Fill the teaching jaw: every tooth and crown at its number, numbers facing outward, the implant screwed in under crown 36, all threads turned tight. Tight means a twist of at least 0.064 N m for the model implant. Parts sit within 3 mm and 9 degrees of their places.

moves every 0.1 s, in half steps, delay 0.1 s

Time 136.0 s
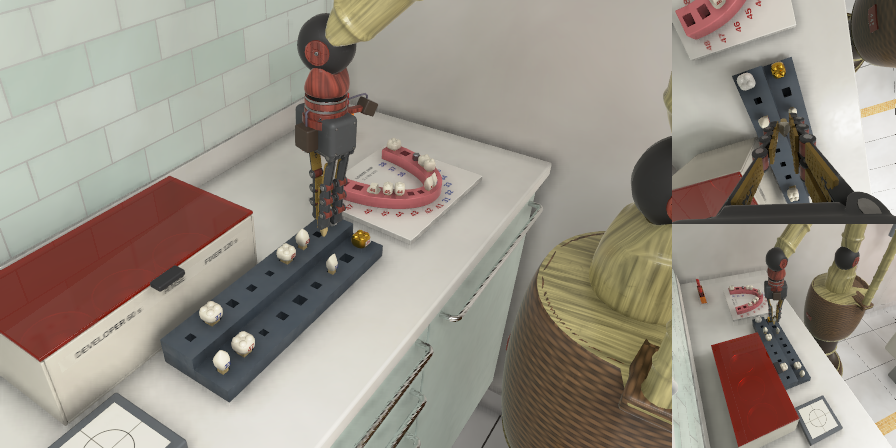C536 R501644462499600499562500422017e579508435

R588498601502516499500
R588498601502514499500
R586498602503514498500
R589498603502514496500
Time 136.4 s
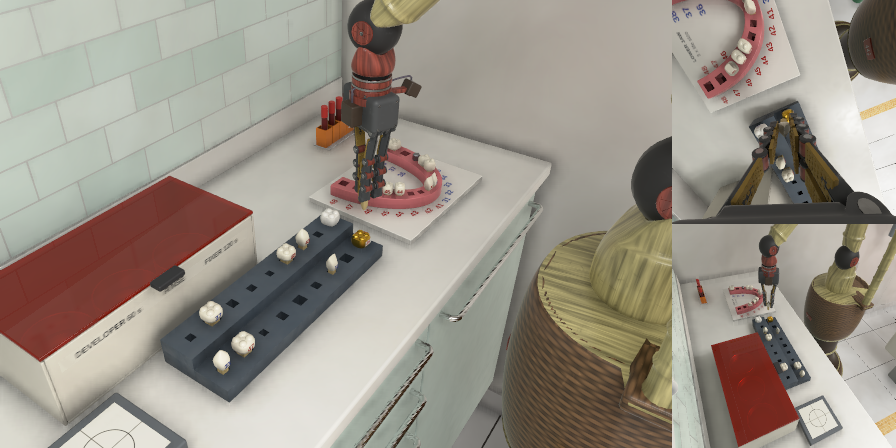C536 R519644482499600499554500416017e588507440

R588498601502514496500
R583498597502512499500
R577500591502510499500
R566504577
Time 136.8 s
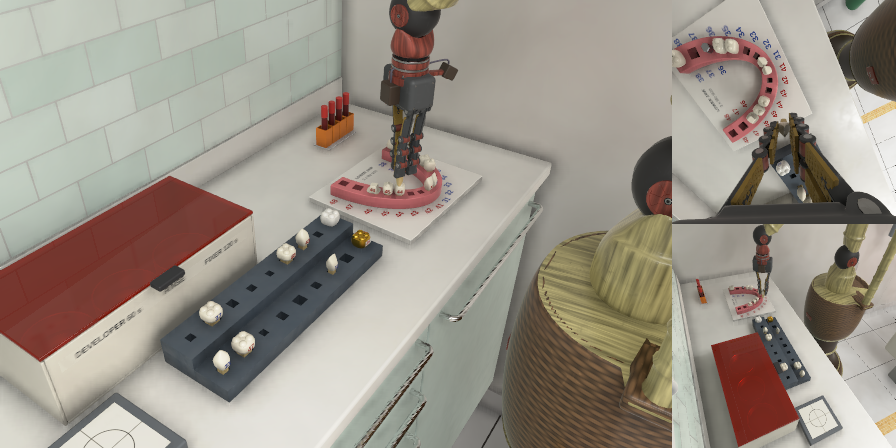C536 R536644502499600499546500411017e593507446

R552508560503504498500
R529516534
R512522512
R500518500
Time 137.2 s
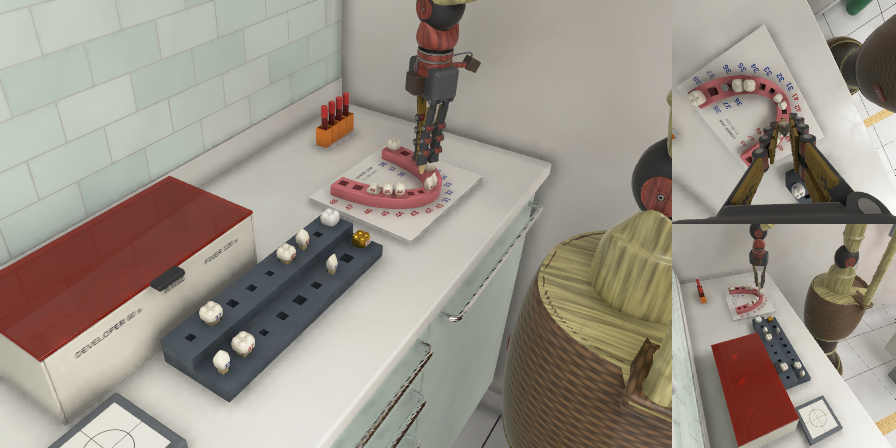C536 R547647514499600499542500409017e595508451

R499506498
hold
hold
hold
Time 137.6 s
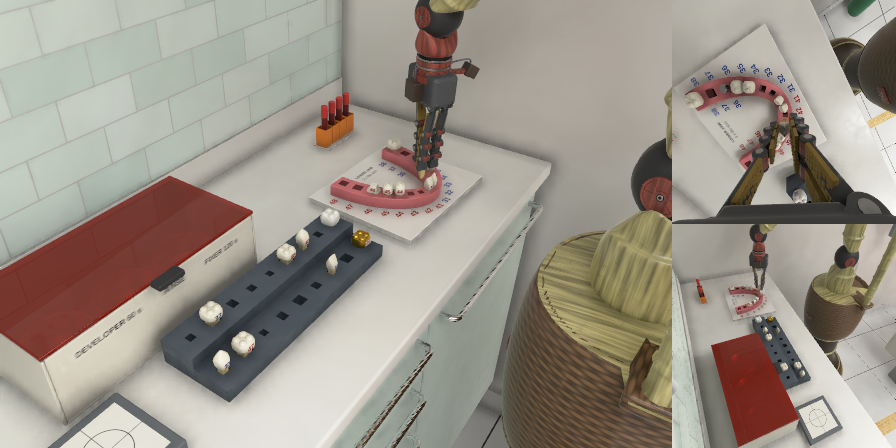C536 R547649514500600500543500410017e594509452

hold
hold
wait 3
R501496497
hold
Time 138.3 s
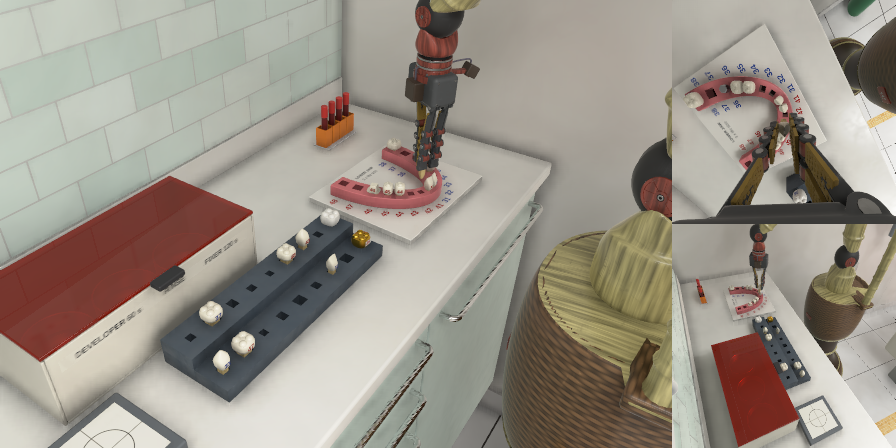C536 R547649514500600500543500409017e594509452

hold
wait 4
R503502498
R505508497
R505516497
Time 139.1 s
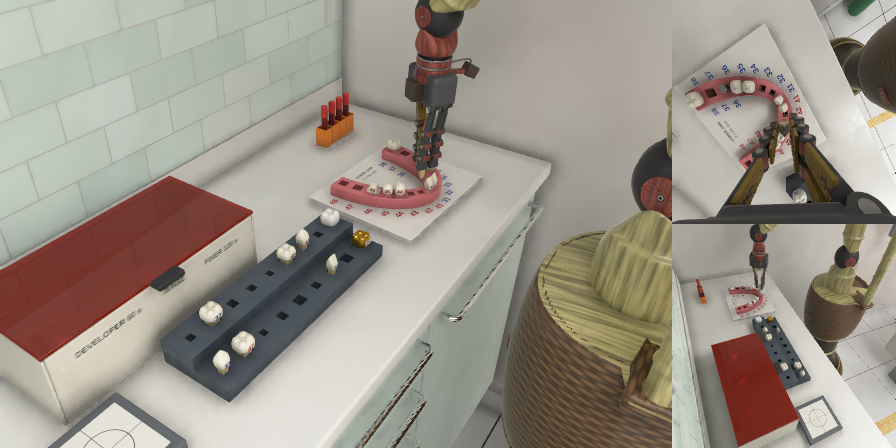C536 R547649514500600500543500409017e594509452

R502522499500502500500
R502526499
R501524497500500500500
R501520497
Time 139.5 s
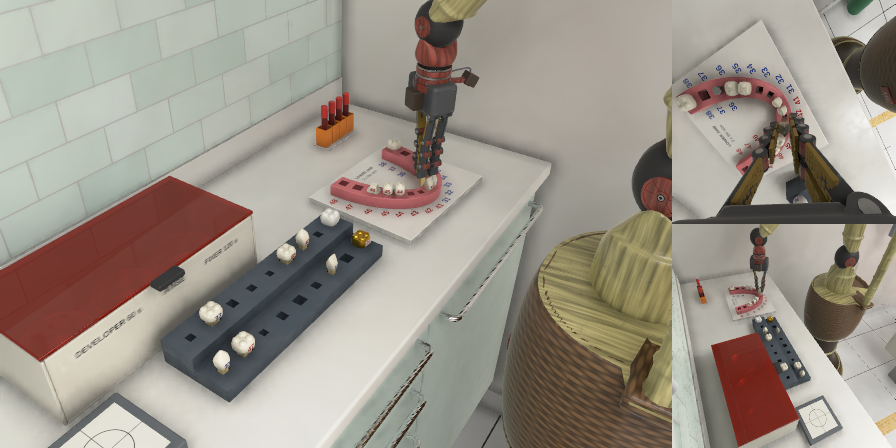C536 R547654514500600500542500409017e592510455

R502518499
R502522499
R502528499
R502526499
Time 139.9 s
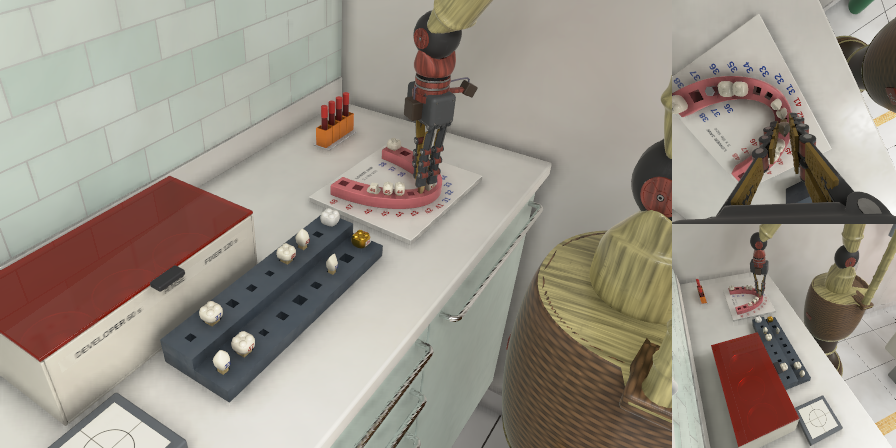C536 R547659514500600500542500409017e590512457

R502518499
R502508499
R502504499
hold
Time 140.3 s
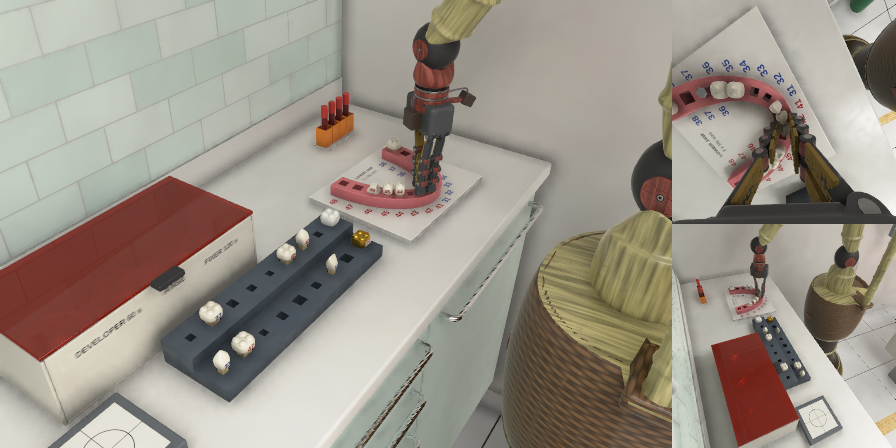C536 R547663514500600500542500409017e589514459

hold
R502500499
R502498499500500500510
hold
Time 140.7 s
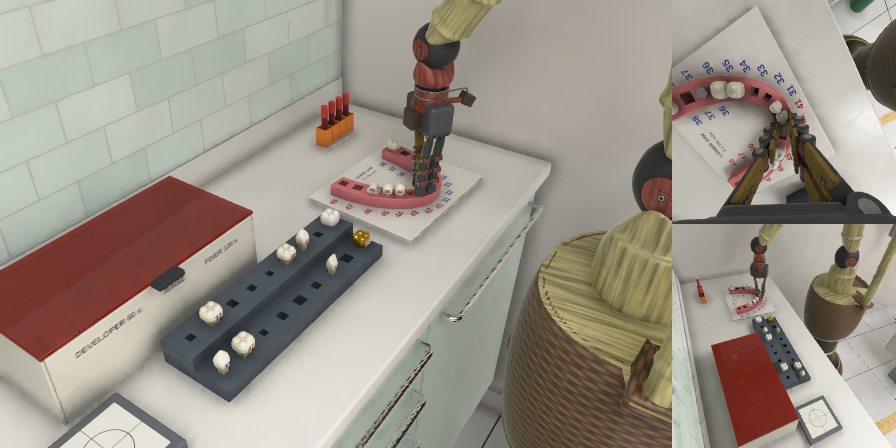C536 R547663514500600500542500409017e589514460

hold
hold
hold
hold
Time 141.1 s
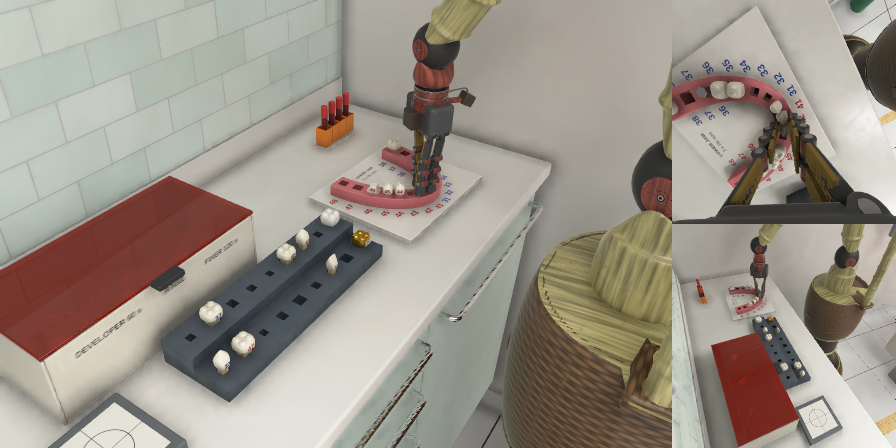C536 R547663514500600500542500409021e589514460

R502496496
hold
hold
hold
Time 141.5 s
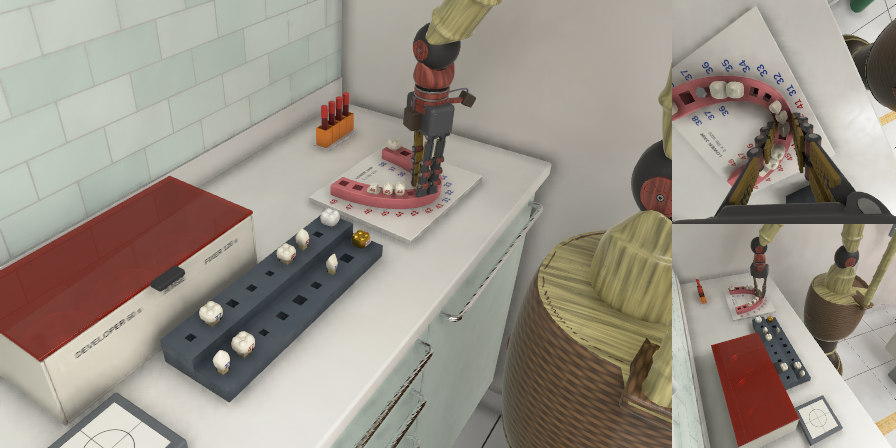C536 R547663514500600500542500409027e589514459

R502476499
R501454497
R492432486500496500500
R479428468500490500503
R455440440500484500500
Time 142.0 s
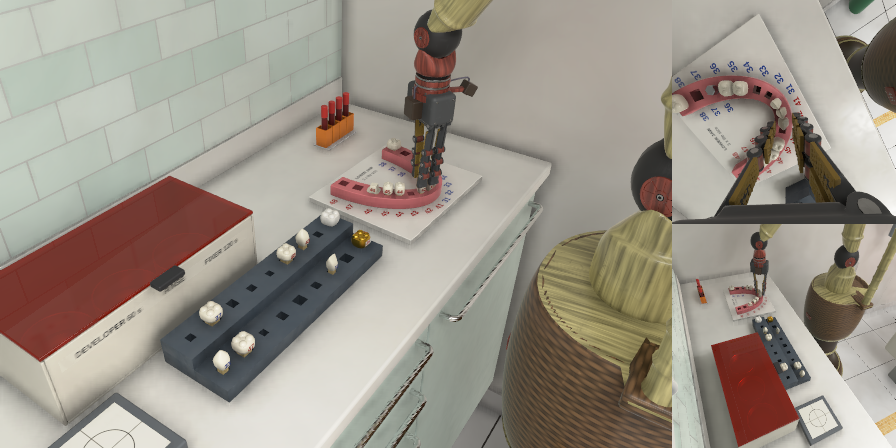C536 R547656513500600500543500410027e592511455

R437460414500478500500
R427482399499474498500
R425492396497472499500
R425498396498472501500
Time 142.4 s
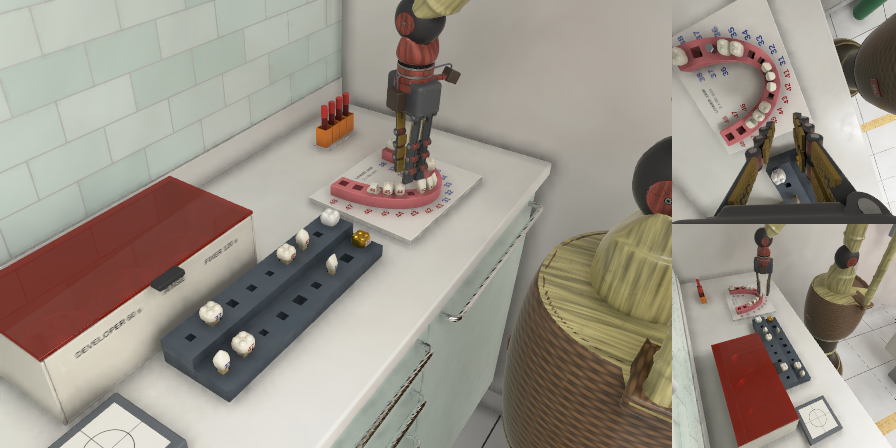C536 R533647496501600501557501418030e591507443

R426498398498472501500
R427498397497472502500
R428498398497472502500
R431500403497474502500
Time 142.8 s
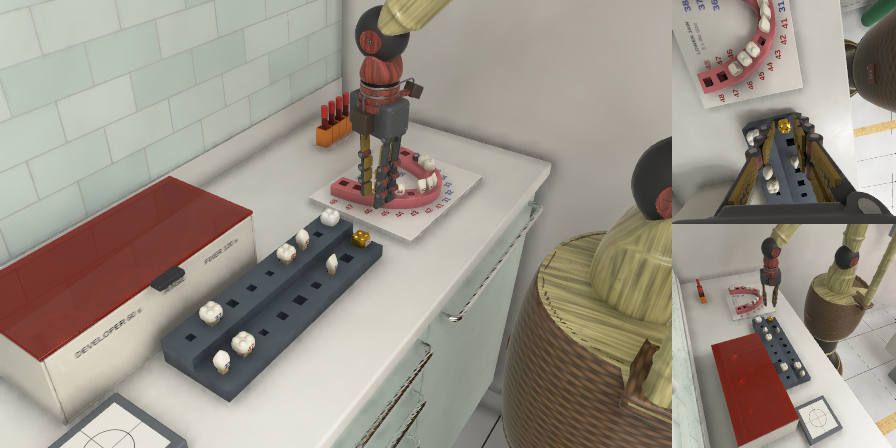C536 R517647475501600501572500431030e585507437

R436500412498478501500
R446502425497484502500
R458504441497490502500
R478514467
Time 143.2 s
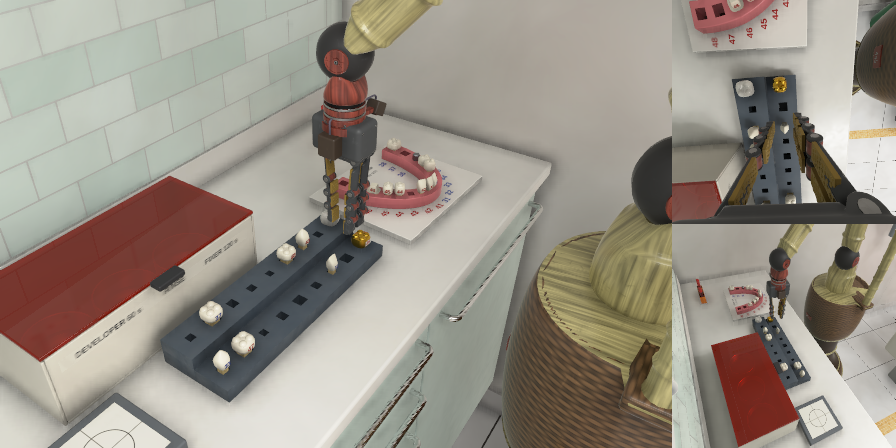C536 R506647460501600501580500440030e580508433

R493522488
R502518499
hold
hold
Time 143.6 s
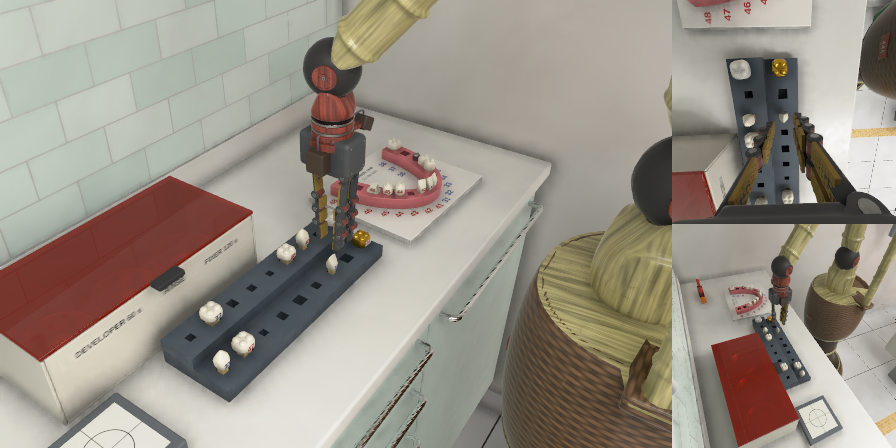C536 R502651455500600500581500442030e576510433

hold
hold
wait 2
R504496502
R504496502
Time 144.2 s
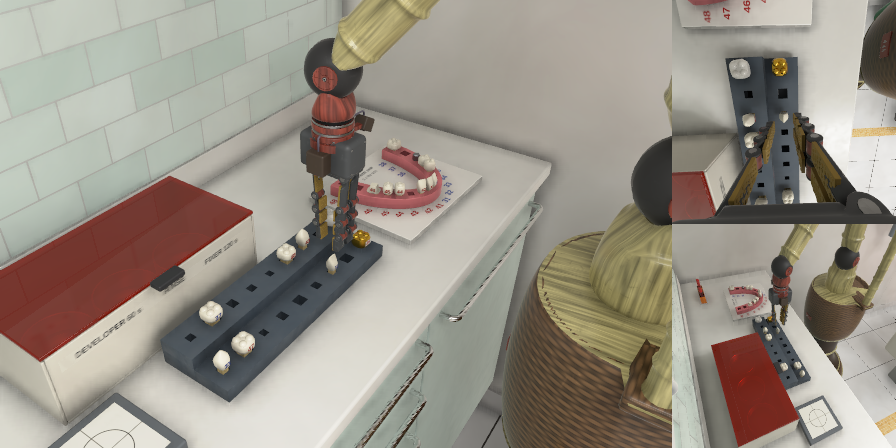C536 R502651455500600500581500442030e577510433

hold
hold
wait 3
R503516501
R503534501
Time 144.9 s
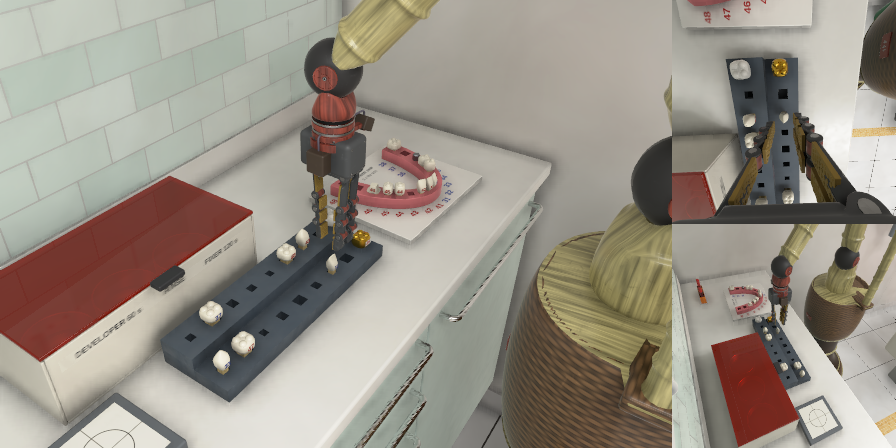C536 R502651455500600500581500442030e577510433

R503554501
R500558500
R504552500
R504534500501500502500
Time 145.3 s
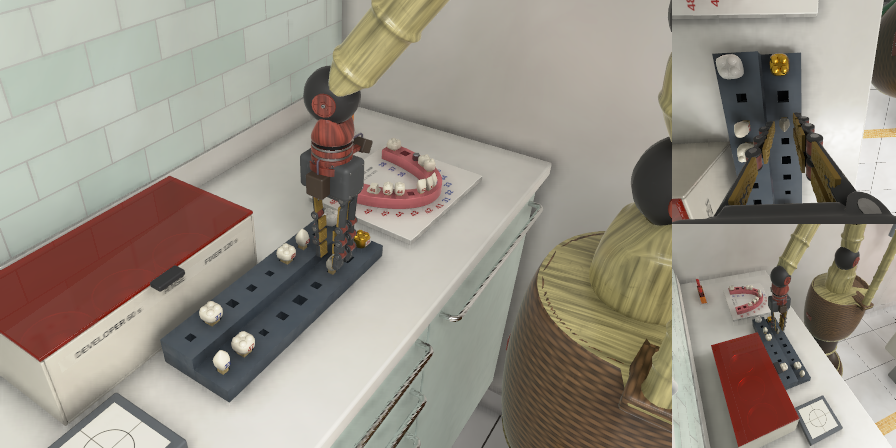C536 R502663455501600500581499442030e570514435

R504514500
hold
hold
R503498501500500500470
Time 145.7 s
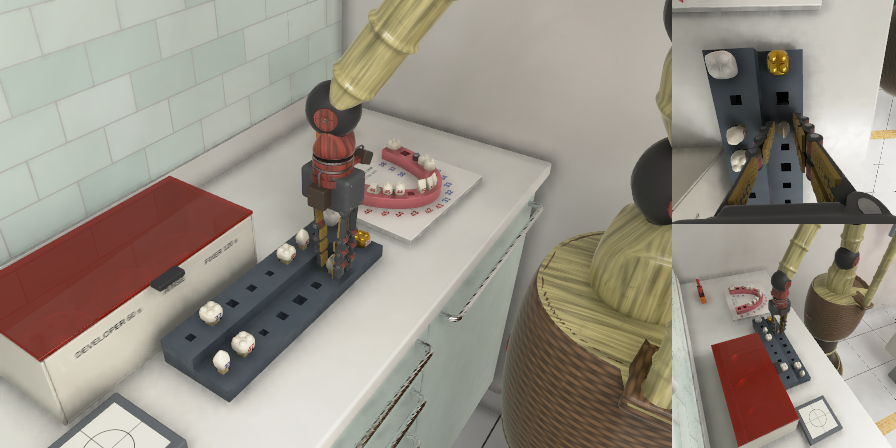C536 R502666455500600500581500442030e568516436

hold
hold
R503496501
hold
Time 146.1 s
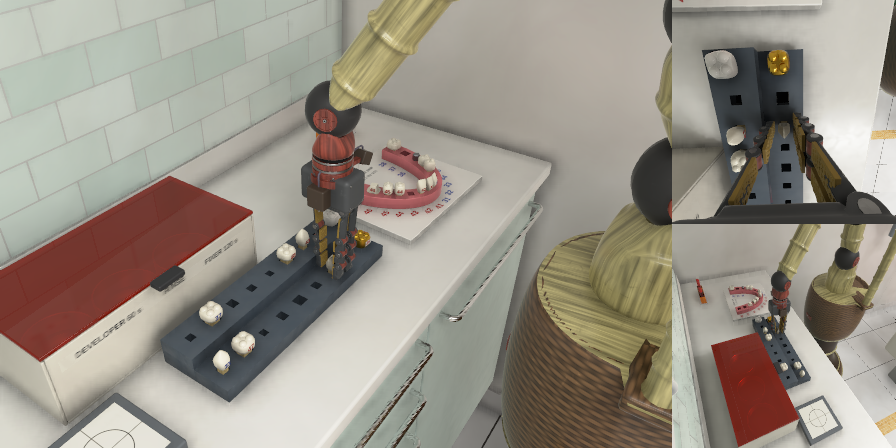C536 R502666455500600500581500442030e568517436

hold
hold
hold
hold
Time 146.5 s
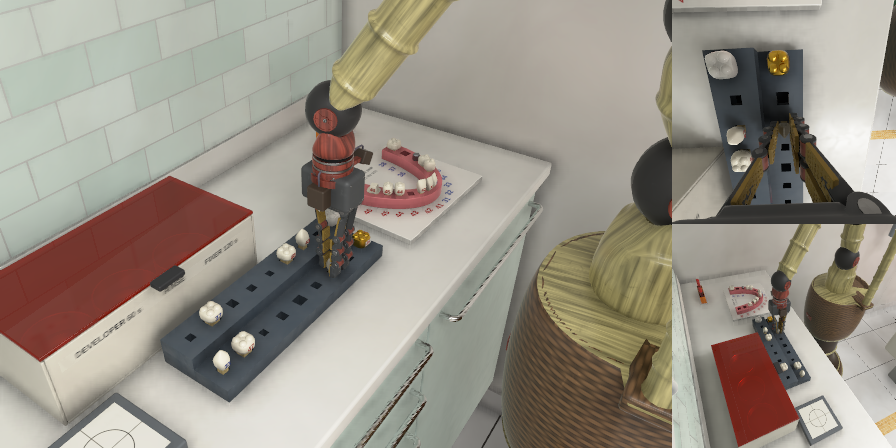C536 R502666455500600500581500442017e568517436

hold
hold
hold
R503476501
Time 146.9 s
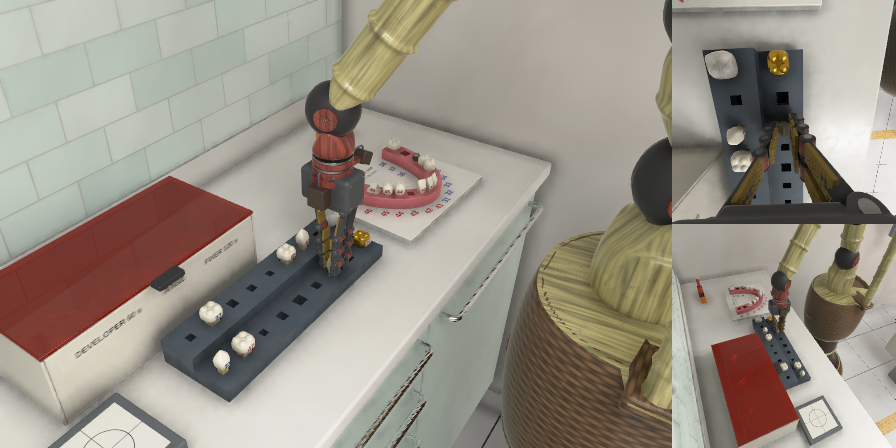C536 R502666455500600500581500442017e568517436

R504452502
R510422508500496500500
R518410519500492500500
R538416549500488500500
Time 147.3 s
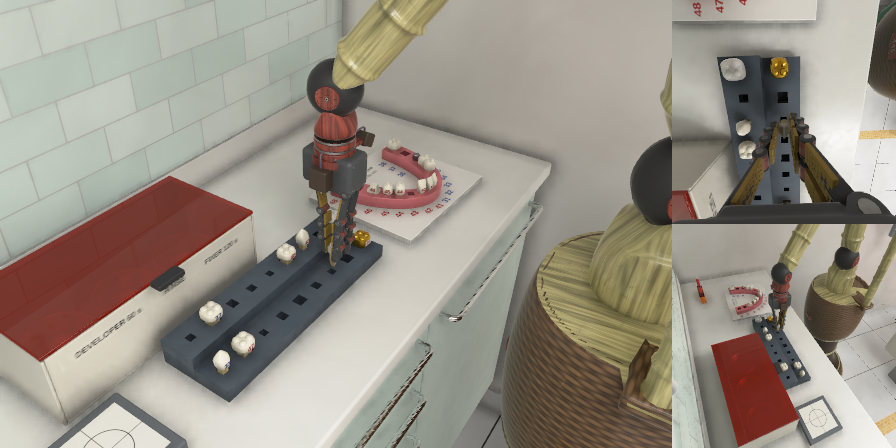C536 R504653457499600500583501444017e577511434

R560436578500486500500
R574462598499482498500
R579482607501480497500
R582496607503480498500
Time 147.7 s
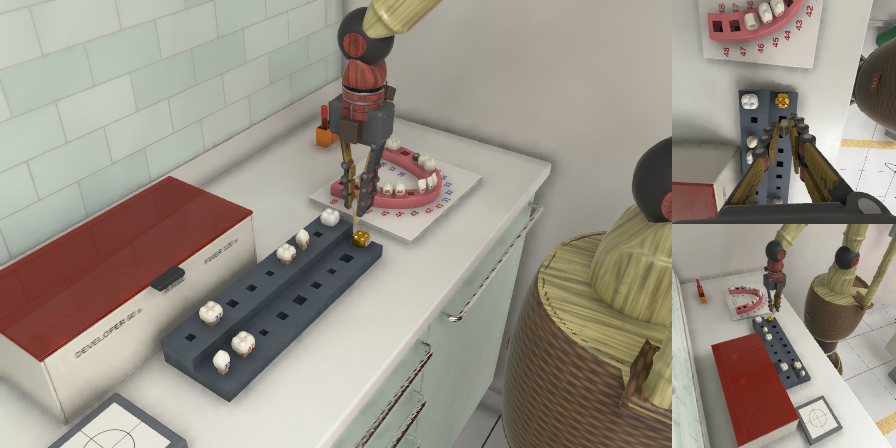C536 R515645472499600499588500453017e586507436

R582498607503480498500
R584498606503478498500
R585498608502478499500
R583500609502478499500
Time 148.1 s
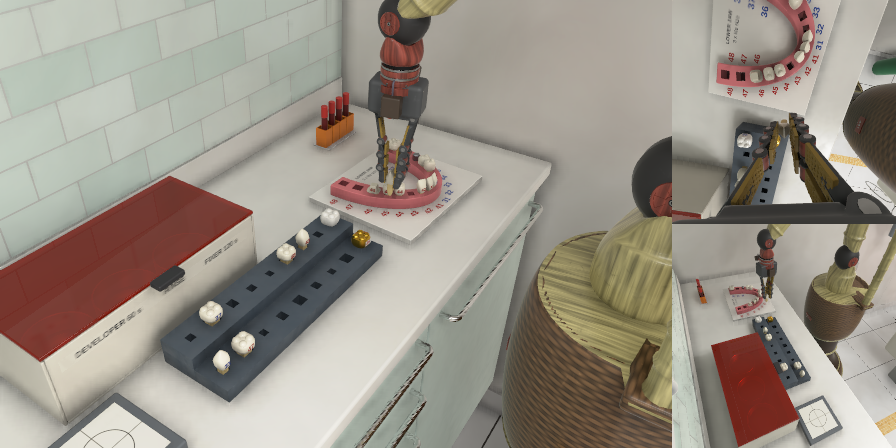C536 R531645493499600499594501466017e592506442

R582498607503480498500
R579498602503482498500
R574500593503486498500
R564504581503490498500
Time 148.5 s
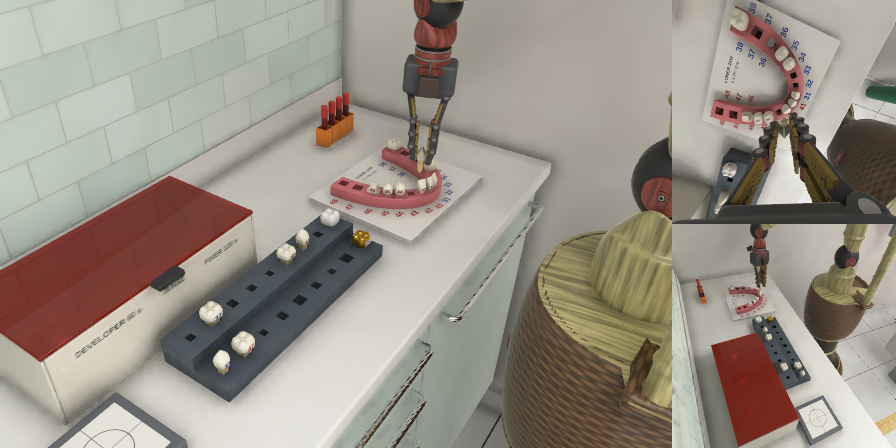C536 R547645514499600499598501479017e596507449

R549508564503492498500
R529516537
R510522513
R502518499
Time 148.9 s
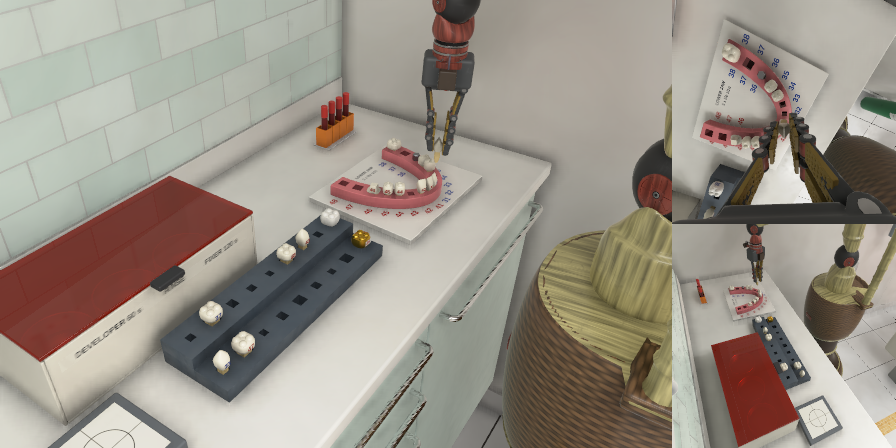C536 R556647525499600500599501484017e597509456

hold
hold
hold
Re492498514
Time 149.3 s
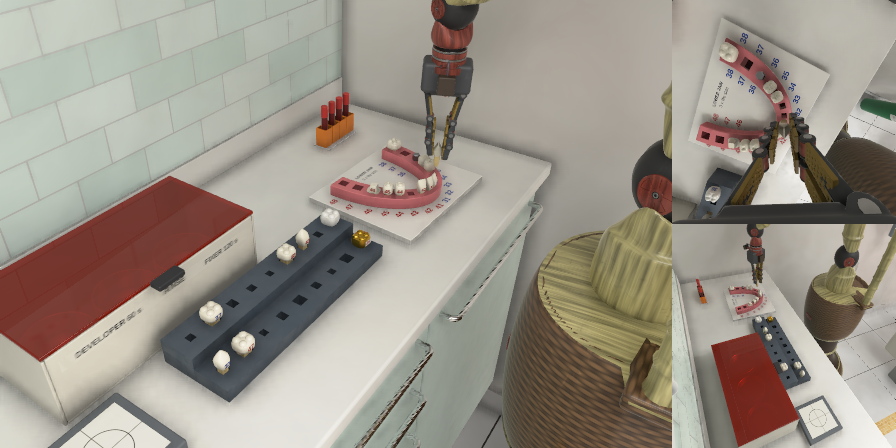C536 R556649525500600500599500484017e596510457

hold
hold
hold
hold
hold
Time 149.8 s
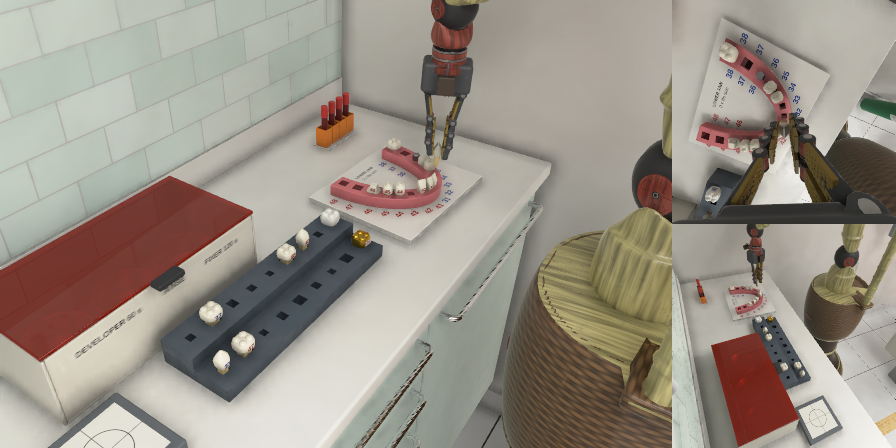C536 R556649525500600500599500484017e596510458

hold
hold
R500496496
hold
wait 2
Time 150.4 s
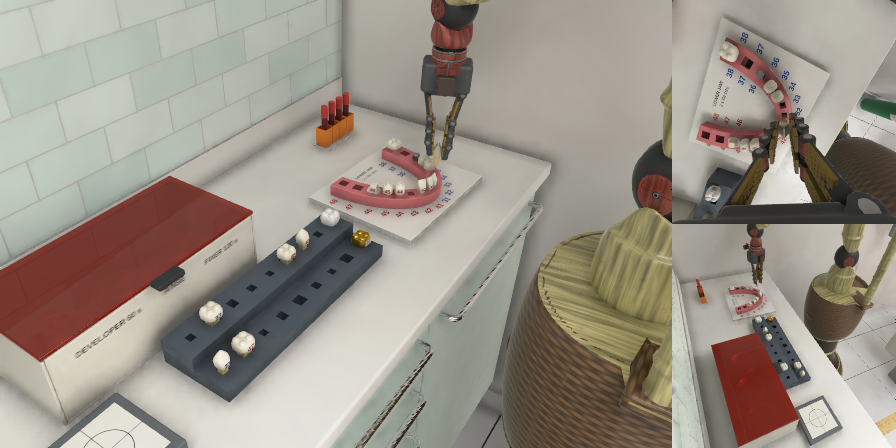C536 R555649525500600500599500484017e596509458

R502498499
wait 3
R501502497
R502508499
R502516499
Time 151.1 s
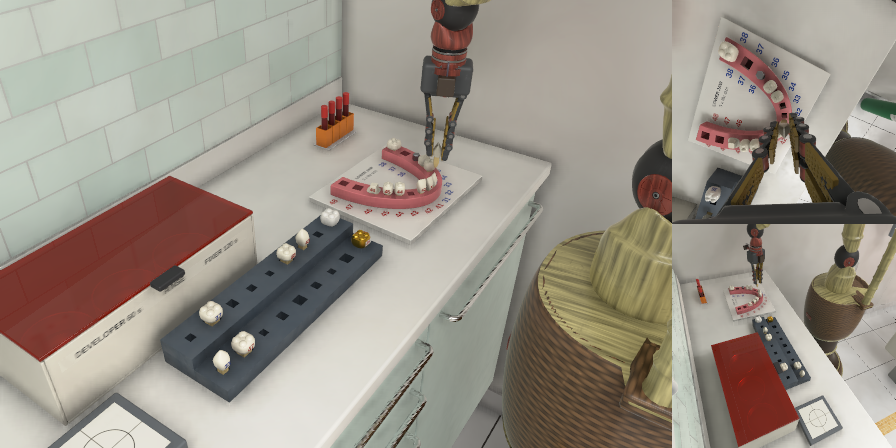C536 R555650525500600500599500484017e596510458

R502524499
R501528497
R501528497
R501522497
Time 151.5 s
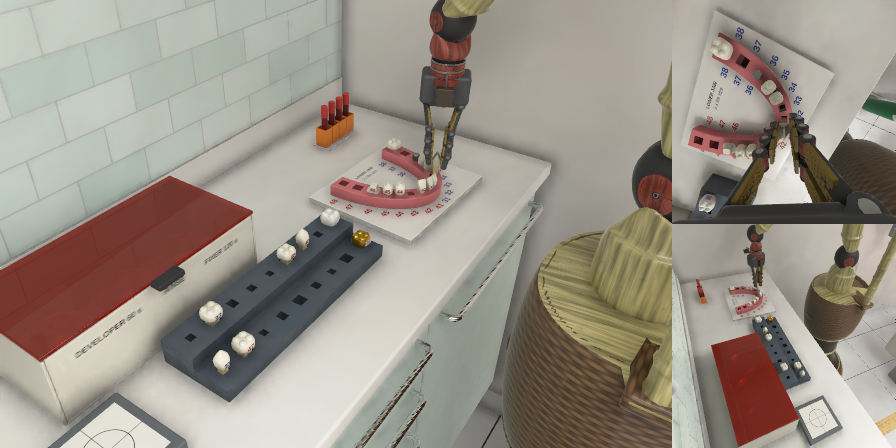C536 R555655525500600500599500484017e594512461

R503520498
R502522499
R502526499
R499524498
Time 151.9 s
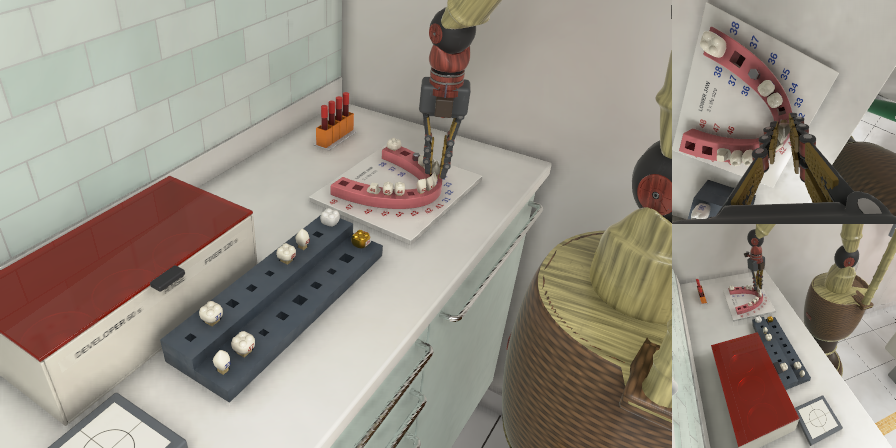C536 R556661525500600500599500484017e593514463

R501518497
R502510499
R503504498
hold
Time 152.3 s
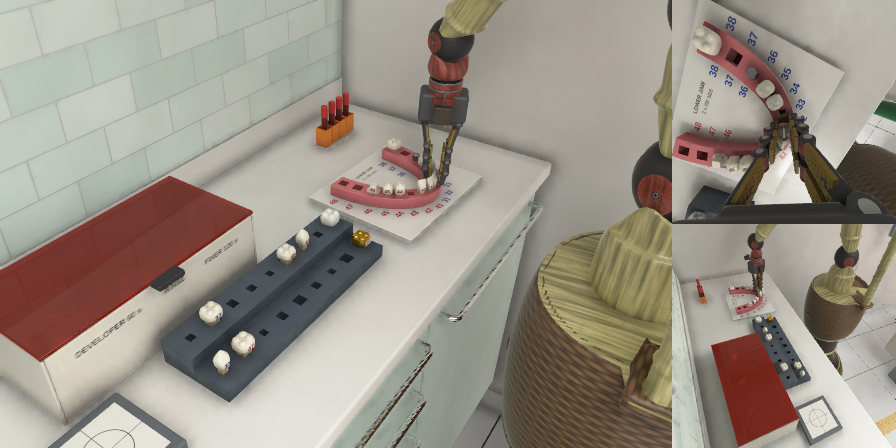C536 R555664525500600500599501484017e591515465

hold
R503500498
R503498498499500498510
hold
R501496497500500500500
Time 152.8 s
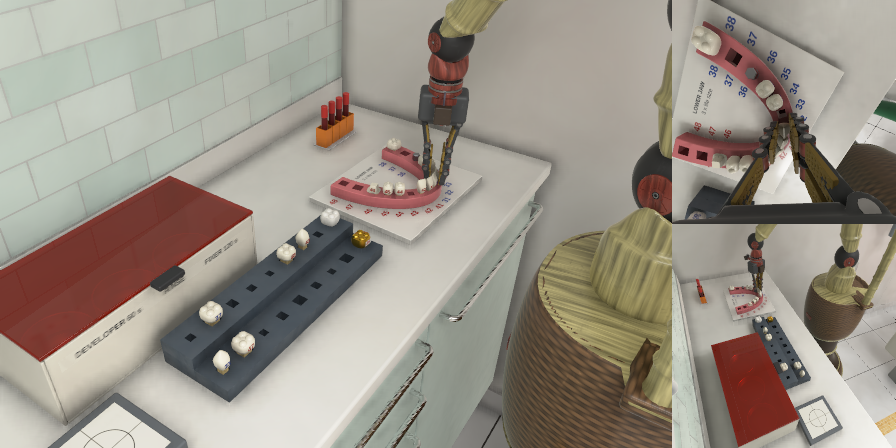C536 R555664525500600500599500484017e591516466

hold
hold
hold
R502498499
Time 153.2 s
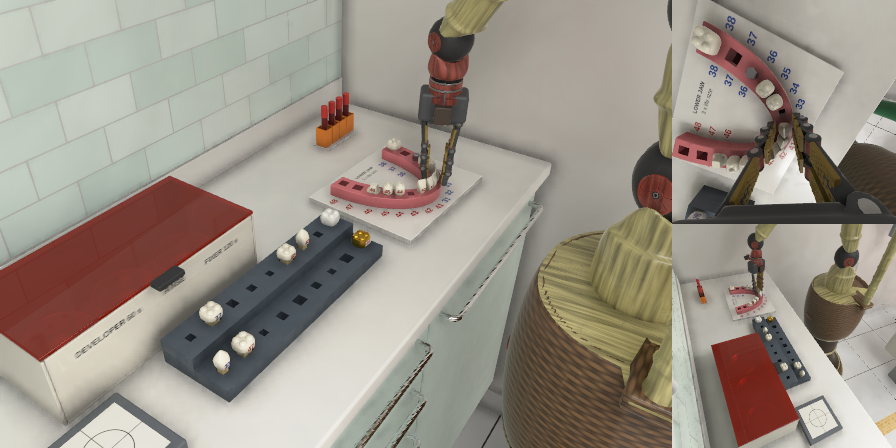C536 R555664525500600500599500484027e591515466

hold
hold
hold
R501476497
R499454494
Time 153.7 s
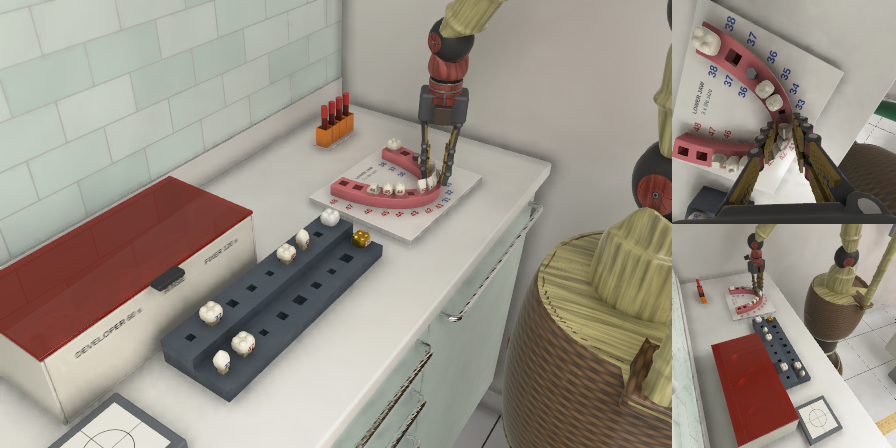C536 R555664525500600500599500484027e592515465

R489434481500502500500
R476432459500504500509
R452446431500506500500
R435470406500508500500
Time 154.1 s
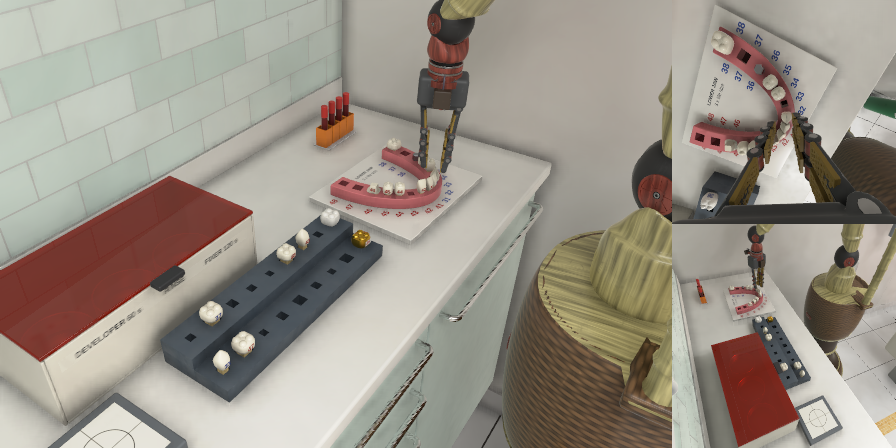C536 R553653522500600500598500482027e594510458

R425486396500510500500
R423494392498512501500
R425498393497512502500
R427500392497512502500
